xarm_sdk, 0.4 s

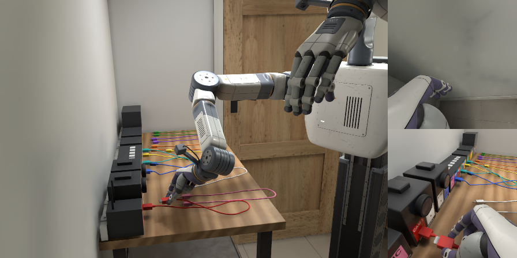R 603 -274 65, 50 -28 -82, -48 -88 0, 6, tips 16 32 125, 15 62 125, 6 44 66, -10 40 59, -21 41 53. L 602 171 433, 0 0 -100, -100 0 0, 96, tips 15 12 123, 21 -106 124, 4 -106 125, -13 -107 122, -28 -104 102. Base. Camera 1104 463 551, -61 -74 -29, -77 64 -2
right.set_servo_cartesian([603.2, -273.7, 64.7, 179.9, -35.0, -28.8])
right.set_gripper_position(56)
right.move_thumb(15.6, 31.6, 124.6)
right.move_index(15.3, 62.3, 125.2)
right.move_middle(6.4, 43.7, 66.0)
right.move_ring(-9.7, 40.3, 58.9)
right.move_little(-21.0, 40.6, 53.3)
left.set_servo_cartesian([601.6, 171.3, 432.5, 180.0, -0.1, -90.0])
left.set_gripper_position(850)
left.move_thumb(15.1, 12.0, 123.1)
left.move_index(21.1, -105.7, 124.2)
left.move_middle(4.0, -106.2, 125.3)
left.move_ring(-12.5, -106.9, 121.5)
left.move_little(-28.1, -104.4, 102.2)
base.move(0.0, 0.0, 0.0)

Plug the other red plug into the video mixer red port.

right.set_servo_cartesian([554.5, -359.4, 69.9, 180.0, -35.0, -29.3])
right.set_gripper_position(0)
right.move_thumb(15.7, 46.2, 120.4)
right.move_index(17.3, 48.7, 120.9)
right.move_middle(6.5, 44.7, 63.2)
right.move_ring(-9.8, 40.9, 57.3)
right.move_little(-21.3, 41.5, 51.1)
left.set_servo_cartesian([601.6, 170.3, 432.6, 180.0, 0.0, -90.0])
